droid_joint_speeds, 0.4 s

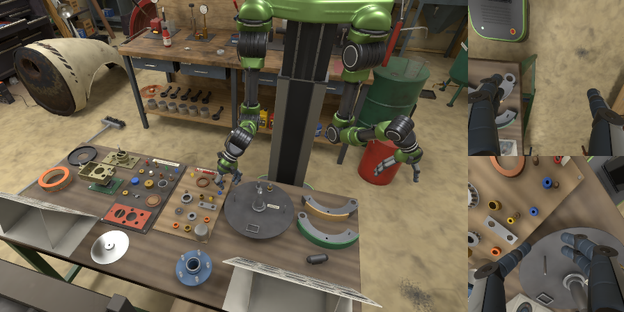R joints -9 1 119 -28 -92 -140, 490 -208 98, -2 1 -100, -77 63 2, 46, tips 0 -32 145, 12 31 146, -12 31 147. L joints 36 -4 139 -33 -106 -143, 307 456 172, 0 0 -100, -1 100 0, 126, tips 0 75 145, 12 -74 147, -12 -74 147. Torso joints 626. Base. Camera 1234 69 998, -69 -23 -68, -31 95 -1

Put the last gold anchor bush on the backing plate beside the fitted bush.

[0.54, 0.14, -0.35, 0.29, 0.40, -0.38, 0.63, 0.000, 0.000, 0.000, 0.000, 0.000, 0.000, 0.000, 0.000, 0.000, 0.00, 0.00, 0.00, 0.00, 0.00, 0.00, 0.00, 0.000, 0.000, 0.000, 0.000, 0.000, 0.000, 0.000, 0.000, 0.000, 0.000, 0.000, 0.000, 0.000]
